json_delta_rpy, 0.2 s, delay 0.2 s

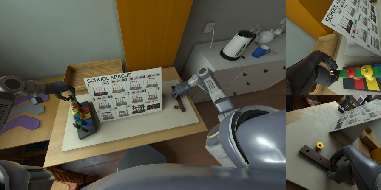R 445 -351 27, 0 0 -100, 1 100 0, 30, tips 15 24 125, 24 68 126, 6 69 125, -10 40 66, -21 39 60. L 499 340 167, 0 0 -100, -66 75 0, 15, tips 15 -31 125, 24 -61 126, 6 -62 126, -10 -43 56, -22 -41 51. Base. Head -11 57. Camera 102 -13 690, 53 -11 -84, -20 -98 0

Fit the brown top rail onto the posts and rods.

{"right": {"grip": 0.09, "thumb": {"thumb_x": 0.1, "thumb_y": -2.2, "thumb_z": 0.1}, "index": {"index_x": 0.2, "index_y": 3.0, "index_z": -0.5}, "middle": {"middle_x": 0.0, "middle_y": -3.0, "middle_z": 0.0}}, "left": {"position": {"x": -7.7, "y": 34.8, "z": 14.8}, "grip": 0.47, "ring": {"ring_x": -1.0, "ring_y": -0.7, "ring_z": 3.4}, "little": {"little_x": -0.1, "little_y": 0.0, "little_z": 2.4}}}
